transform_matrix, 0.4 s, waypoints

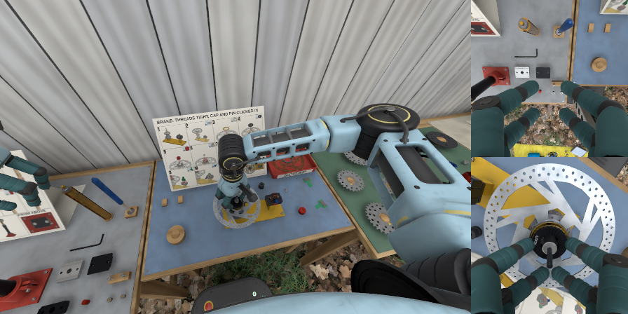R 387 -62 885, 0 0 -100, -50 87 0, 33, tips 18 -24 131, 19 25 131, -19 10 127, -19 -8 127. L 369 352 1098, 0 0 -100, 0 -100 0, 24, tips 19 20 131, 19 -20 131, -19 -20 131, -19 20 131. Base. Camera 130 -15 1391, 64 -14 -76, -21 -98 0
right matrix: -0.867 -0.499 0.003 0.387 -0.499 0.867 0.001 -0.062 -0.003 -0.001 -1.000 0.885; gripper: 0.033; thumb: 0.018 -0.024 0.131; index: 0.019 0.025 0.131; middle: -0.019 0.010 0.127; ring: -0.019 -0.008 0.127
left matrix: 1.000 0.000 -0.001 0.369 0.000 -1.000 0.000 0.352 -0.001 0.000 -1.000 1.098; gripper: 0.024; thumb: 0.019 0.020 0.131; index: 0.019 -0.020 0.131; middle: -0.019 -0.020 0.131; ring: -0.019 0.020 0.131
base: 0.000 0.000 0.000

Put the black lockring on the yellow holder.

right matrix: -0.988 -0.152 0.001 0.390 -0.152 0.988 -0.001 -0.068 -0.001 -0.001 -1.000 0.885; gripper: 0.018; thumb: 0.018 -0.020 0.130; index: 0.019 0.018 0.130; middle: -0.019 0.019 0.130; ring: -0.019 -0.017 0.130
left matrix: 1.000 0.000 -0.002 0.369 0.000 -1.000 0.000 0.352 -0.002 0.000 -1.000 1.098; index: 0.019 -0.020 0.132; middle: -0.019 -0.020 0.132
